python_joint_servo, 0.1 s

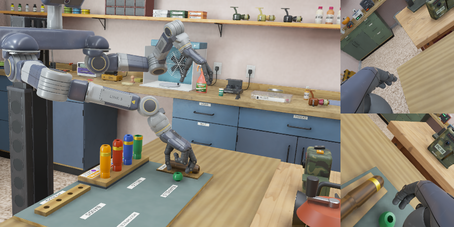R joints 19 85 -102 57 76 -43 28, 676 -70 59, 0 0 -100, 94 34 0, 46, tips 15 16 124, 24 77 125, 6 78 125, -10 40 66, -21 39 60. L joints 48 92 -55 88 63 -98 40, 560 276 314, -1 0 -100, -99 -17 1, 96, tips 15 12 123, 21 -106 124, 4 -106 125, -13 -107 122, -28 -104 102. Torso joints 534. Base. Camera 1200 -1142 511, -46 86 -22, 88 48 6
right.servo_j([0.324, 1.489, -1.780, 1.003, 1.325, -0.751, 0.483])
right.gripper.move(0.046)
right.move_thumb(0.015, 0.016, 0.124)
right.move_index(0.024, 0.077, 0.125)
right.move_middle(0.006, 0.078, 0.125)
right.move_ring(-0.010, 0.040, 0.066)
right.move_little(-0.021, 0.039, 0.060)
left.servo_j([0.845, 1.602, -0.964, 1.535, 1.101, -1.712, 0.691])
left.gripper.move(0.096)
left.move_thumb(0.015, 0.012, 0.123)
left.move_index(0.021, -0.106, 0.124)
left.move_middle(0.004, -0.106, 0.125)
left.move_ring(-0.013, -0.107, 0.122)
left.move_little(-0.028, -0.104, 0.102)
torso.move(0.534)
base.move(0.000, 0.000, 0.000)

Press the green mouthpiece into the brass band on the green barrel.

right.servo_j([0.320, 1.470, -1.784, 0.992, 1.311, -0.737, 0.484])
right.gripper.move(0.045)
right.move_thumb(0.015, 0.018, 0.124)
right.move_index(0.024, 0.076, 0.125)
right.move_middle(0.006, 0.076, 0.125)
